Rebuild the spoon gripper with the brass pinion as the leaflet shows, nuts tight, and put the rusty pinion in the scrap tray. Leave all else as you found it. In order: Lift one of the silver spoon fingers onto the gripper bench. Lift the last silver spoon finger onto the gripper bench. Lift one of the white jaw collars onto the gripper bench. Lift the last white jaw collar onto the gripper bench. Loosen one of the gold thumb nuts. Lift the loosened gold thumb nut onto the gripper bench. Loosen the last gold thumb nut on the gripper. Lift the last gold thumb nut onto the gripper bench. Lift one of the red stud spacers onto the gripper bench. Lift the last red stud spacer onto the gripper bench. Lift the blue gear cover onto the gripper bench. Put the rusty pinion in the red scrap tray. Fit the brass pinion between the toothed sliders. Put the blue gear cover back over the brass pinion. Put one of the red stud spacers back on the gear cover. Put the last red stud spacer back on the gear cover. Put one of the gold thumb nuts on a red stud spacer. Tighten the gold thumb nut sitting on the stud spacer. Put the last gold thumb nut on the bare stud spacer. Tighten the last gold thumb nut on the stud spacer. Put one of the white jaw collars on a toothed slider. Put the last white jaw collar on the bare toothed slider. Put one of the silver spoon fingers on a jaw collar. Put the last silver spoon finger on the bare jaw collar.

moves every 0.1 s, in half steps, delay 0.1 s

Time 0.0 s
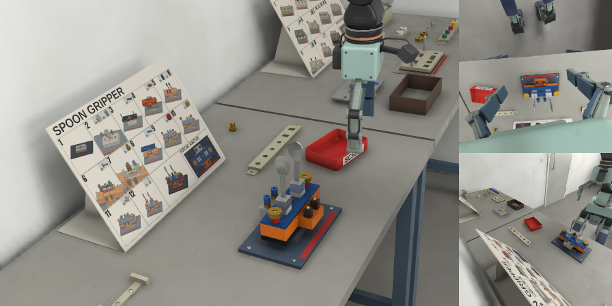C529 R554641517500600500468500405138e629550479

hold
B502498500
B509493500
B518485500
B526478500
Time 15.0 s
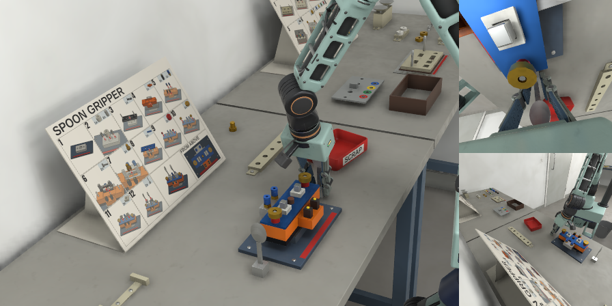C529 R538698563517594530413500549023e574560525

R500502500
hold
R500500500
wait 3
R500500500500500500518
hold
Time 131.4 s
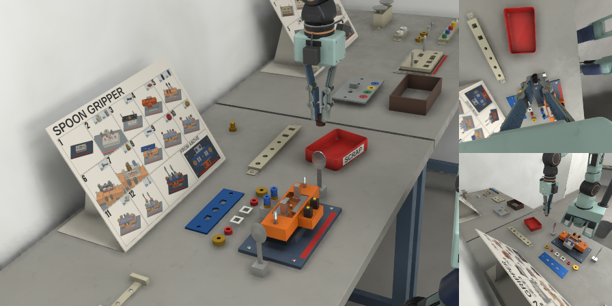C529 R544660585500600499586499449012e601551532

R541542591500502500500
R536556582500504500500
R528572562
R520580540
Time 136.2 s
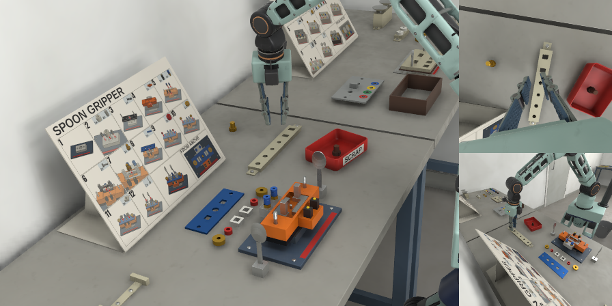C529 R514685636502598521600499498027e570581565

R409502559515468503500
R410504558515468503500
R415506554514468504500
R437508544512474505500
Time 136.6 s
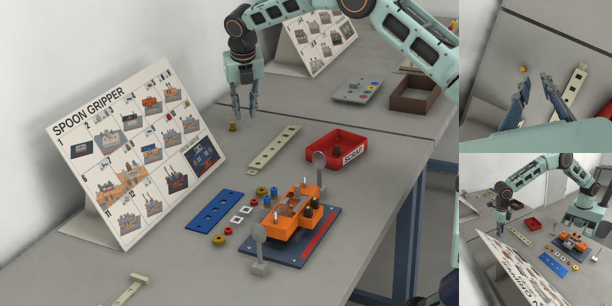C529 R495686648494595530598499522027e562596571

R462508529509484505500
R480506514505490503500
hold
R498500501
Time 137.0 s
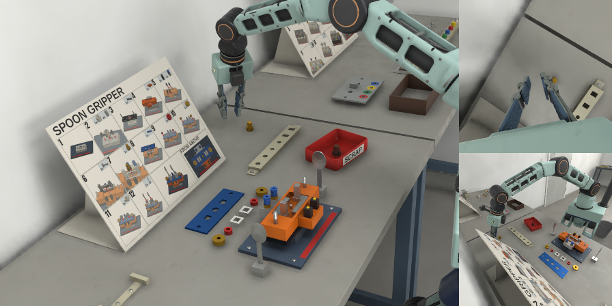C529 R490687652490594533595500530027e560601572

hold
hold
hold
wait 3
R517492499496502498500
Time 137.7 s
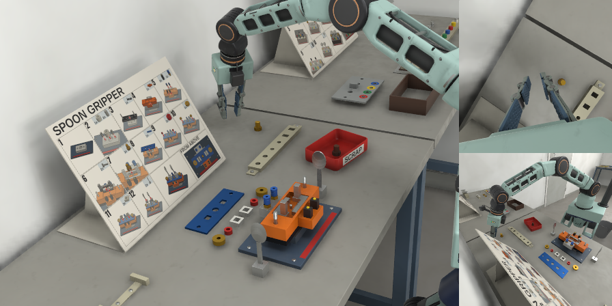C529 R490687652490594533595500530027e560600572

R537486498490506498500
R561488499487508497500
R576498498483508496500
R566508498483506496500
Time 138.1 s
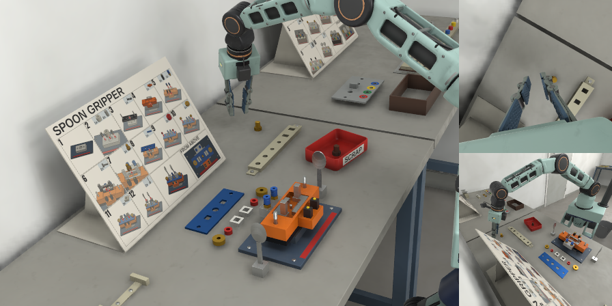C529 R499685651493596527597500526027e567595575

R544514497487506497500
R524512498
hold
hold
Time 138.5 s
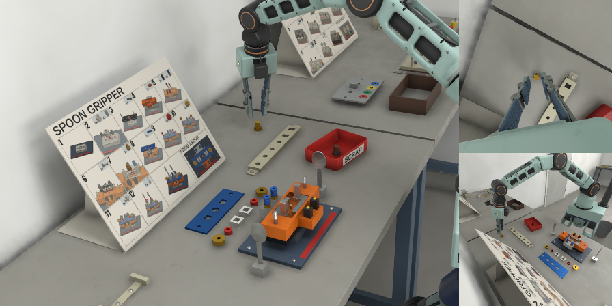C529 R508687651495598520597500522027e570594576

hold
hold
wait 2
R498516501
R498534501
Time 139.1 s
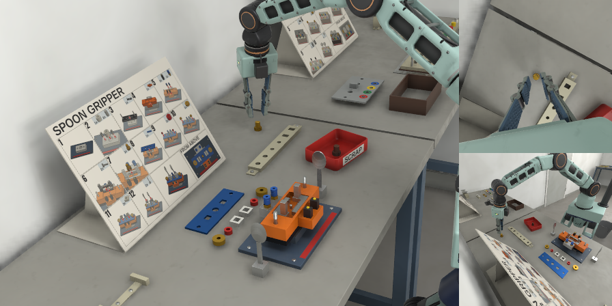C529 R508688651495598520597500522027e569595577

R498540501
R500534500
R500518500
hold
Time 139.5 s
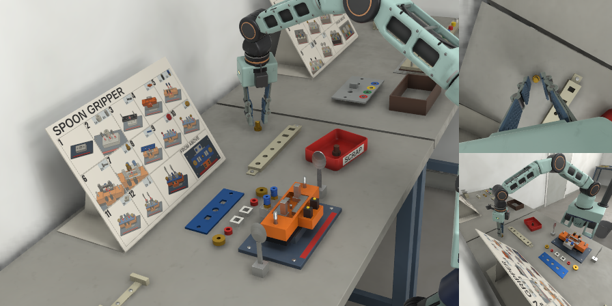C529 R507695651495598520597500522027e568598578

hold
R500500500499500498479
hold
R499502498
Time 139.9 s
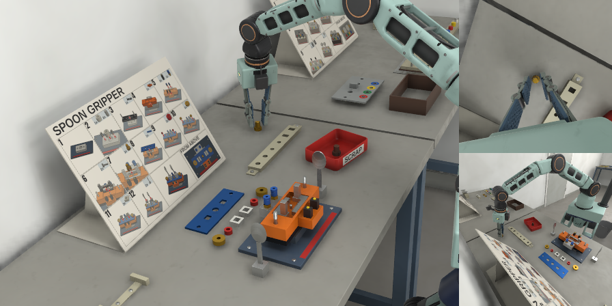C529 R507695651496598519597499522016e568599578

hold
hold
hold
hold
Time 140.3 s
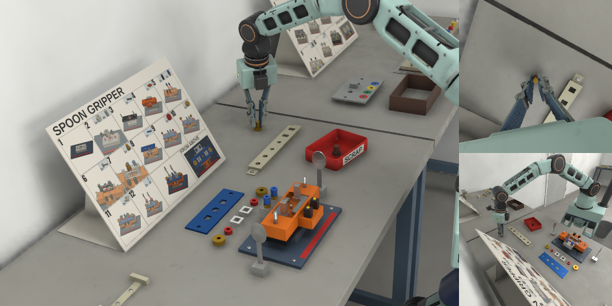C529 R507695651496598519597499522012e568599578

hold
R500480500
R500456500500502500500
R501426502501508502500
R500410497500512500500
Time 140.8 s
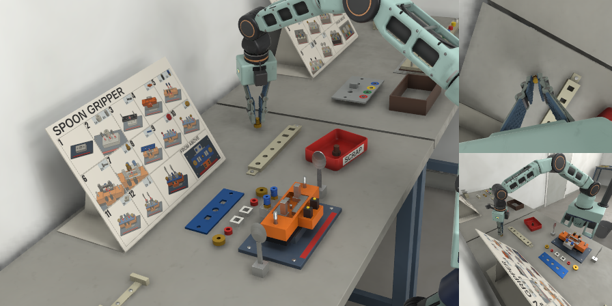C529 R507689651496598520598500521012e569595576

R502404483499516498500
R504410463499518498500
R508440431500518500500
R511470406500516500500
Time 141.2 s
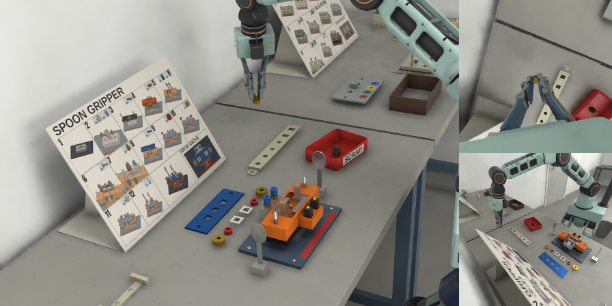C529 R508670645498598520600500509012e571584569

R512490395499514498500e513430430
R513498393499516498500
R513500393499516498500
R514500391499514498500
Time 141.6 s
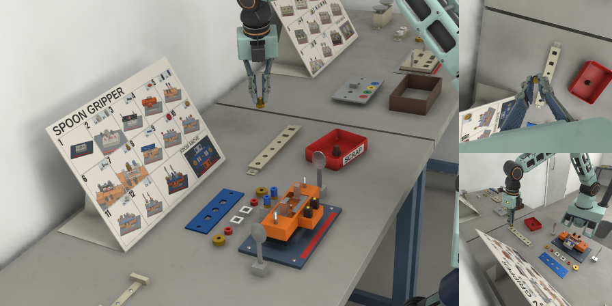C529 R510668623500598521600500497012e575569553

R512498392499514498500
R512500392497516500500
R512500392497516500500
R512500392499514498500
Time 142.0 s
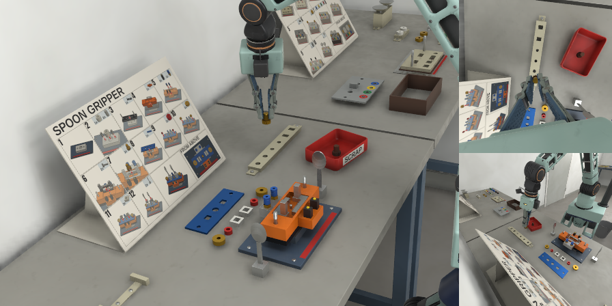C529 R513668599502598520599501486012e579561541

R512498392499514498500
R512500392499514498500
R512500392497514500500
R511500390496516498500
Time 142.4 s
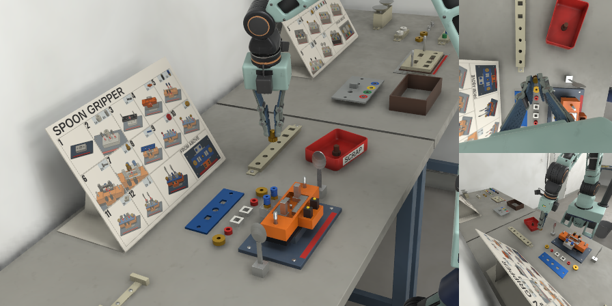C529 R515668579504598520597501477012e582557533

R512498392499516498500
R512500392499514498500
R511500393499514498500
R512502395499516498500
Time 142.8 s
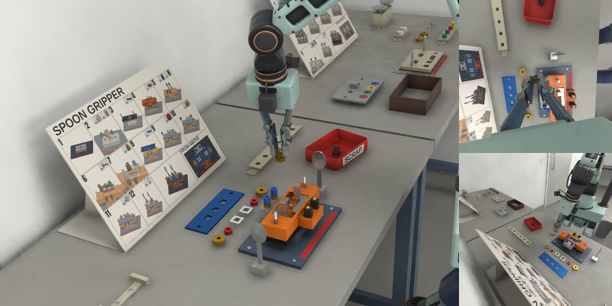C529 R518668555506598519594501466012e586554524

R511516400499516498500
R510530414497516500500
R507540445497512500500
R504540476498508501500
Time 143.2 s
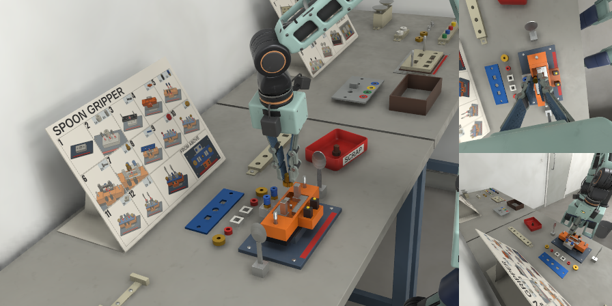C529 R520672532509598518589500454012e585554518

R501526494
hold
R500500500500500500500
hold
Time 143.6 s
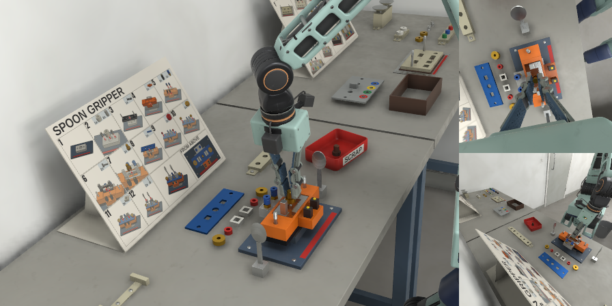C529 R520677531509598517588500452012e583555519

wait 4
R500502500
R500504500
R500508500
R500510500
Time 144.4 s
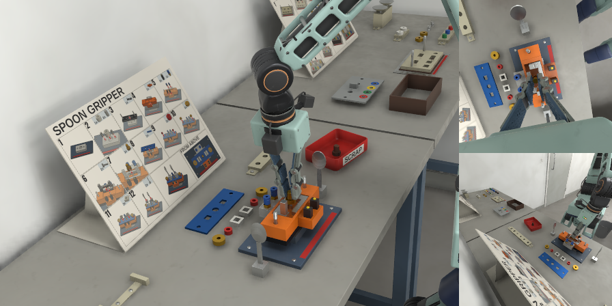C529 R520678531510598517588500452012e583555519

R500510500
R500508500
R500508500
R500510500
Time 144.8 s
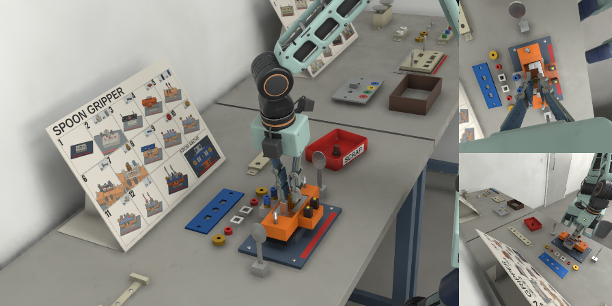C529 R520679531509598517588500452012e582555519

R500510500
R500510500
R500508500
R500500500
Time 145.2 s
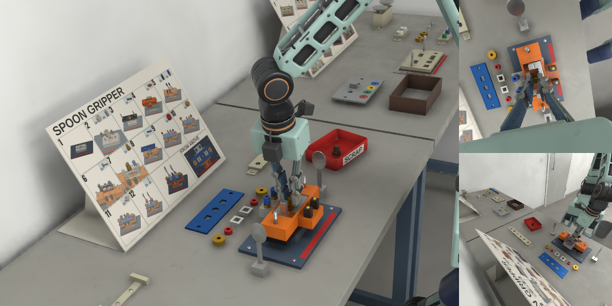C529 R520681531510598517588500452012e580556519

hold
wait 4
R500500500500500500531
hold
hold
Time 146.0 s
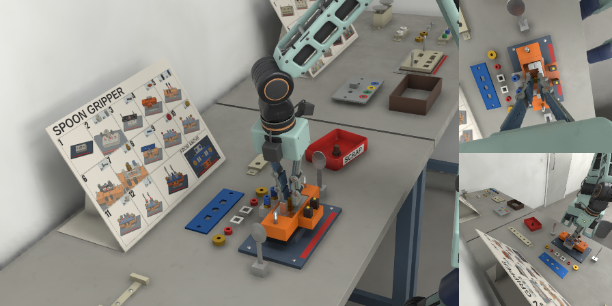C529 R520681531509598517588500452018e580556519

hold
hold
hold
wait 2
R500482500
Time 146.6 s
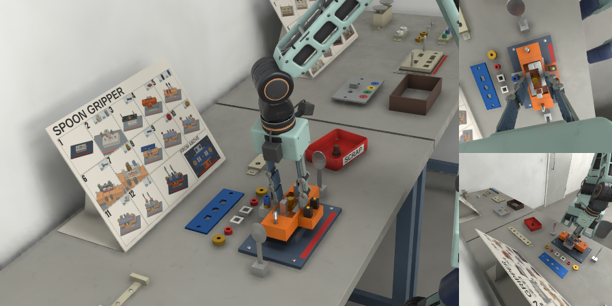C529 R520681531509598517588500452043e580556519

R496462501
R475448507497500503500
R450446515493500504500
R427464524491500502500
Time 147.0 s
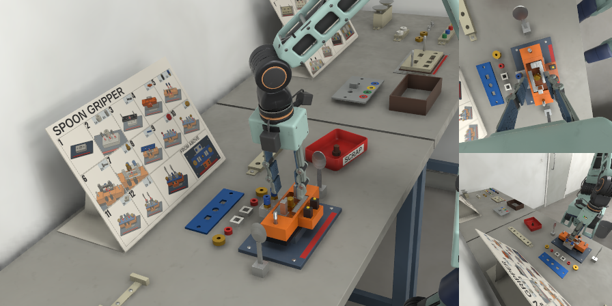C529 R516673532508598516588501452043e583555520

R410486529493500504500
R402500531493500504500
R402502531494500505500
R400504533494500505500
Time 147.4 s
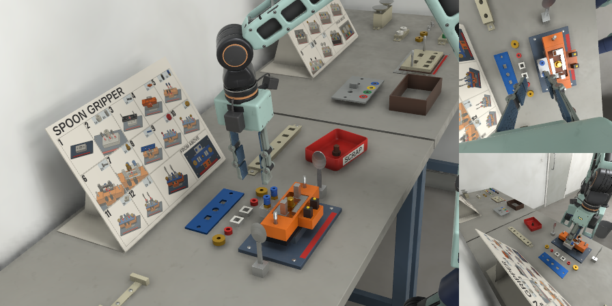C529 R500669537507599510588499452043e573560524

R403508530494502505500
R415532526494502505500
R431558520492500506500
R459578513494500508500
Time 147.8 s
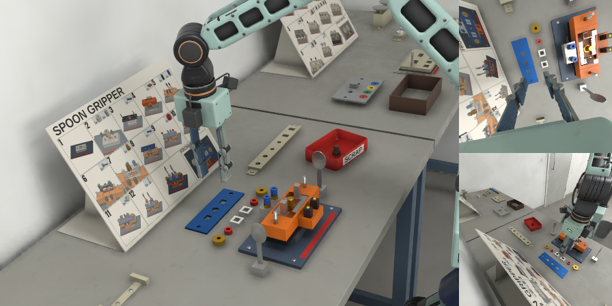C529 R478674544504600504587499451043e555575531

R485584504495500507500
R500572500497500505500
R500552500497500505500
R502526499
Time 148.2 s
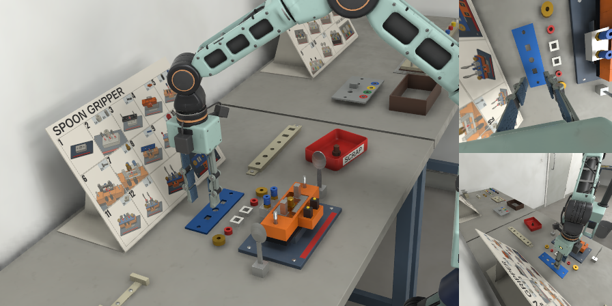C529 R474689545501600501587499451043e551580534

hold
R500500500500500500500
hold
hold
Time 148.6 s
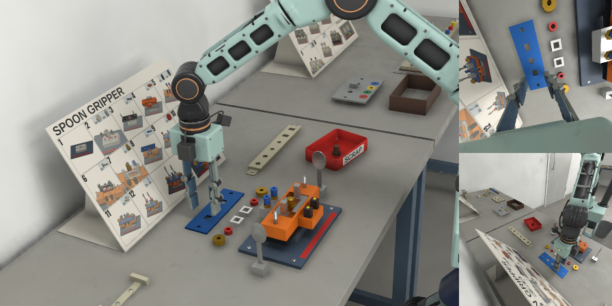C529 R474692546500600500587500451043e551581535

R502500499500500500524
hold
R500500500
hold
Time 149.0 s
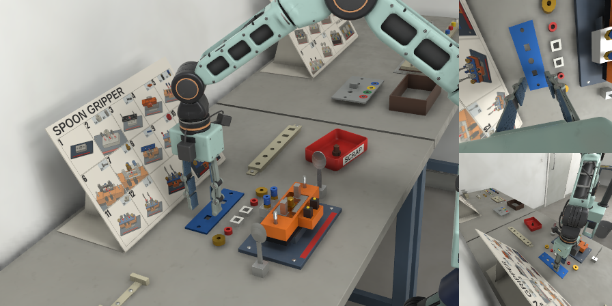C529 R474692545500600500587500451058e551581535

hold
hold
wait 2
R500514500
R500530500
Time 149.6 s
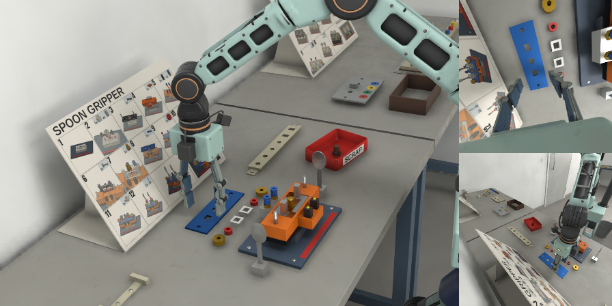C529 R474692545500600500587500451067e551581535

R500536500
R500530500
R500516500
R500506500
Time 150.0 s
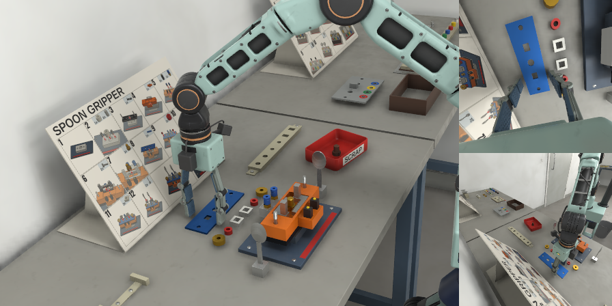C529 R474698546500600500587500451067e549584535

hold
hold
R500500500500500500478
hold
hold
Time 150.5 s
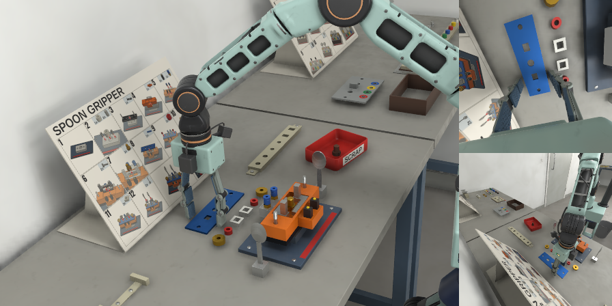C529 R474699546500600500587500451058e549584535

hold
hold
hold
hold
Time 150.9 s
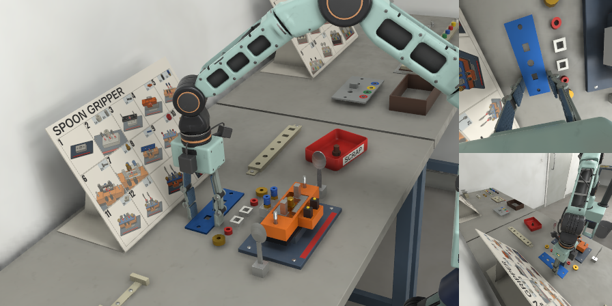C529 R474699545500600500587500451055e549584535

hold
R500480500
R502456499
R507428496
